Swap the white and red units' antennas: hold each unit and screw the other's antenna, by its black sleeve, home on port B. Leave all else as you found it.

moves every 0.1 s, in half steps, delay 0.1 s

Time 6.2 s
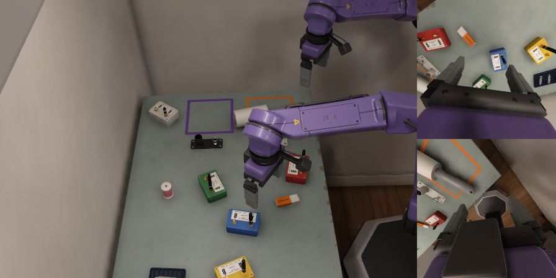C550 R558728495500600500560500580094e639691510 L514727395500600500440500420094e598669394

hold
R500496500 L500496500
R500486500e500486500 L500486500e500486500
R500470500e500470500 L500470500e500468500
R500452500e500454500 L500452500e500454500
R500440500e500446496 L502440500e500448498
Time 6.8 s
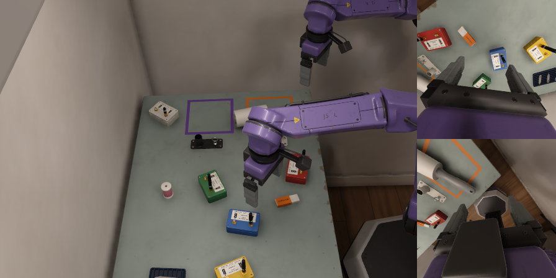C550 R558726495500600500560500580094e639689510 L514724395500600500440500420094e598667394

R500438500e499444494 L502438500e500448498
R500442500e500446496 L500444500e500448498
R502446500e500448498 L500446500e500448500
R500448500e500448500 L500446500e500448500
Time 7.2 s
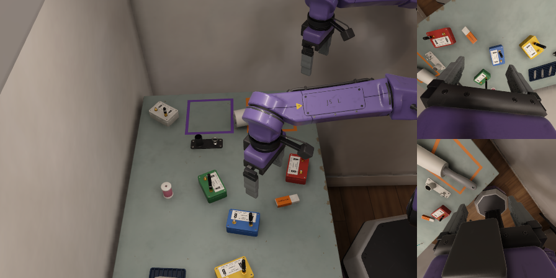C550 R558716495500600500560500580094e639680509 L514714395500600500440500420094e598658394

R500448500e500448502 L500448500e500448500
R500448500e500448502 L500448500e500448500
R500450500e500448502 L500450500e500448500
R500448500e500448500 L500448500e500448500
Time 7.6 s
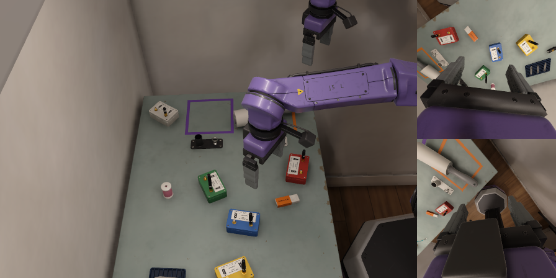C550 R558706495500600500560500580094e639671509 L514705395500600500440500420094e598649394

R500448500e500448500 L500448500e500448500
R502454500e500450504 L500454500e500448502
R502470500e501460508 L500468500e500456504
hold
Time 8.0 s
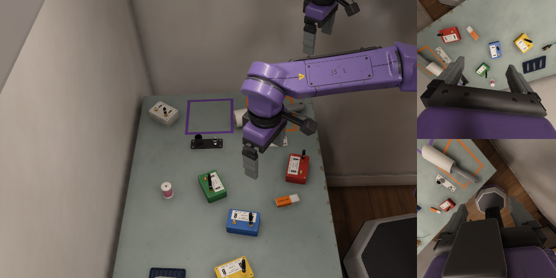C550 R558697495500600500560500580094e639661509 L514696395500600500440500420094e598639394

hold
hold
hold
R500496500
